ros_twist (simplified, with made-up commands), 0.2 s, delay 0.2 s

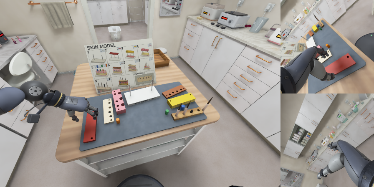R 375 -474 523, 98 -20 0, -20 -97 -11, 96, tips 15 -12 123, 21 106 124, 4 106 125, -13 107 122, -28 104 102. L 418 246 92, 0 0 -100, -17 99 0, 67, tips 15 -6 125, 24 -87 125, 6 -89 125, -10 -40 66, -21 -39 59. Base. Head -3 47. Camera 130 -4 556, 69 -4 -73, -5 -100 0

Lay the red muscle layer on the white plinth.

right_twist: {linear: {x: 0.000, y: 0.000, z: 0.000}, angular: {x: 0.00, y: 0.00, z: 0.00}}
right_gripper: {position: 0.096}
right_thumb: {thumb_x: 0.000, thumb_y: 0.000, thumb_z: 0.000}
right_index: {index_x: 0.000, index_y: 0.000, index_z: 0.000}
right_middle: {middle_x: 0.000, middle_y: 0.000, middle_z: 0.000}
right_ring: {ring_x: 0.000, ring_y: 0.000, ring_z: 0.000}
right_little: {little_x: 0.000, little_y: 0.000, little_z: 0.000}
left_twist: {linear: {x: -0.001, y: 0.001, z: -0.010}, angular: {x: 0.00, y: 0.00, z: 0.00}}
left_gripper: {position: 0.069}
left_thumb: {thumb_x: 0.000, thumb_y: 0.000, thumb_z: 0.000}
left_index: {index_x: 0.000, index_y: 0.000, index_z: 0.000}
left_middle: {middle_x: 0.000, middle_y: 0.000, middle_z: 0.000}
left_ring: {ring_x: 0.000, ring_y: 0.000, ring_z: 0.000}
left_little: {little_x: 0.000, little_y: 0.000, little_z: 0.000}
cmd_vel: {linear: {x: 0.000, y: 0.000}, angular: {z: 0.00}}
head: {pan: 0.00, tilt: 0.00}
